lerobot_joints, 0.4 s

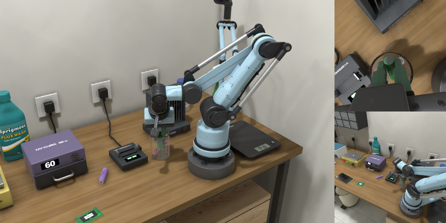R joints -16 -33 124 -23 91 91, 186 -32 83, 10 -38 -92, -97 -26 0, 17. Camera -74 998 738, 19 -86 -47, -98 -21 -1
{"j1.pos": -16.2, "j2.pos": -33.1, "j3.pos": 123.7, "j4.pos": -22.8, "j5.pos": 90.6, "j6.pos": 90.9, "grip.pos": 19}

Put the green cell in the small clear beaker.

{"j1.pos": -16.3, "j2.pos": -33.2, "j3.pos": 123.5, "j4.pos": -22.9, "j5.pos": 90.6, "j6.pos": 91.0, "grip.pos": 34}
